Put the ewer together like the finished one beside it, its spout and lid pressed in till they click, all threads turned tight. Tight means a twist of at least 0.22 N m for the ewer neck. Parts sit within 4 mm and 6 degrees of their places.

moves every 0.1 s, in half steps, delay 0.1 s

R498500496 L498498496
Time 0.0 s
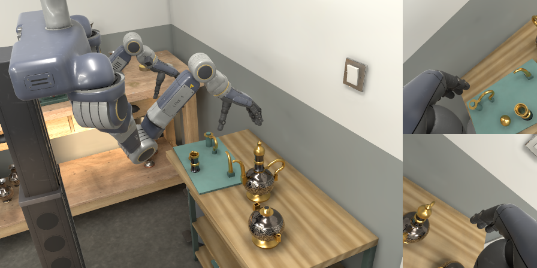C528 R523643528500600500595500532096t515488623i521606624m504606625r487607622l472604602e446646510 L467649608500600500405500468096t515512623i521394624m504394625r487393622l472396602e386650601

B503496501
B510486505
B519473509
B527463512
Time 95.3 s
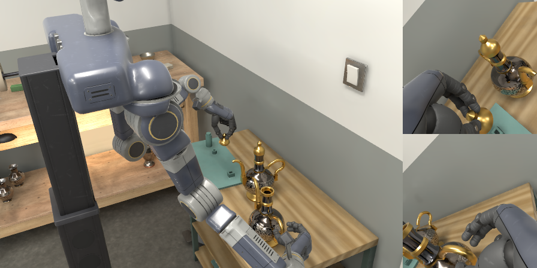C528 R551707475467526591594500535030t515524624i524569626m507569625r490540566l479539559e491661459 L516682577501600500400501504008t515463623i524441625m506440625r490457556l478458551e433666543

L531480401
L531480401499500498500
L531478401
L531478401499500498500
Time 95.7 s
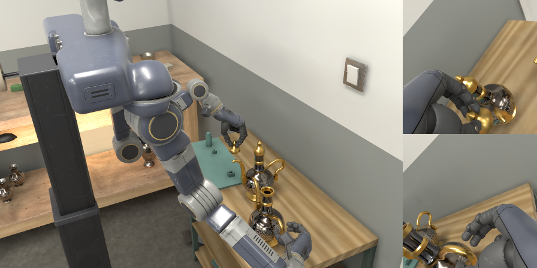C528 R551707475467526591594500535030t515524624i524569626m507569625r490540566l479539559e491661459 L523678555502600500400502504008t515463623i524441625m506440625r490457556l478458551e432666542

L531480401
L531480401499500498500
L531480401
L531480401
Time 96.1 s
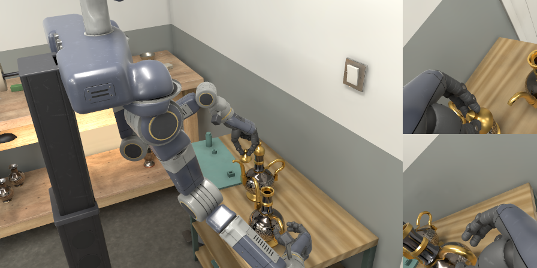C528 R551707475467526591594500535030t515524624i524569626m507569625r490540566l479539559e491661459 L531674533503600500400503504008t515463623i524441625m506440625r490457556l478458551e439665544

L531478401499500498500
L531478401
L529482407
L523506427
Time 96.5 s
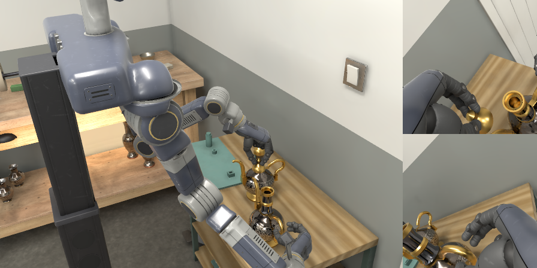C528 R551707475467526591594500535030t515524624i524569626m507569625r490540566l479539559e491661459 L538669511504600500400504504008t515463623i524441625m506440625r490457556l478458551e453662543

L512534453
L504542479
L498536496
L496520502
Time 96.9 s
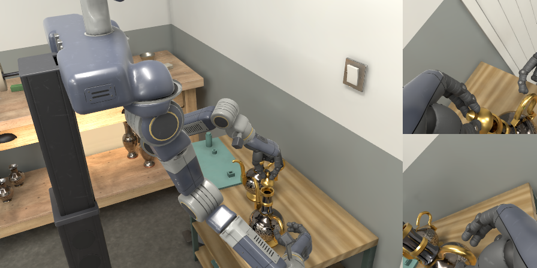C528 R551707474467526591594500535030t515524624i524569626m507569625r490540566l479539559e491661459 L542674499504600500400504504008t515463623i524441625m506440625r490457556l478458551e457661541

L496506502499500498500
hold
hold
hold
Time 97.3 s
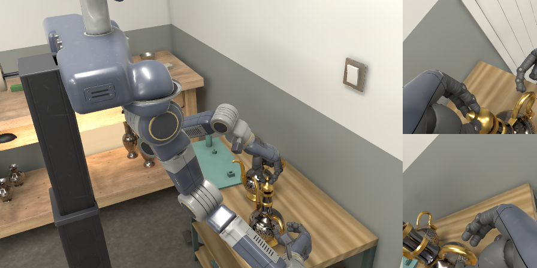C528 R551707475467526591594500535030t515524624i524569626m507569625r490540566l479539559e491661459 L542677499504600499400504504008t515463623i524441625m506440625r490457556l478458551e455661541

hold
L497498503t501487496m499507497
L495498504
hold
hold
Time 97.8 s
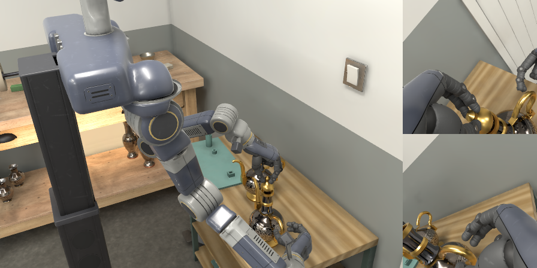C528 R551707475467526591594500535030t515524624i524569626m507569625r490540566l479539559e491661459 L542677500504600499400504504008t515464624i523441625m506441624r490457556l478458551e455662541

hold
L500504500501500502500
L500510500
L500514500501500502500
L497516499
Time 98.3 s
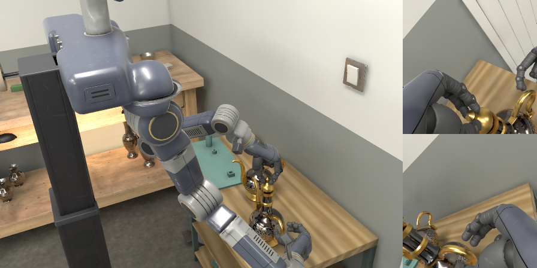C528 R551707475467526591594500535030t515524624i524569626m507569625r490540566l479539559e491661459 L542678500503600500400503504008t515464624i523441625m505441624r490457556l478458551e455661541

hold
L496504502
hold
hold
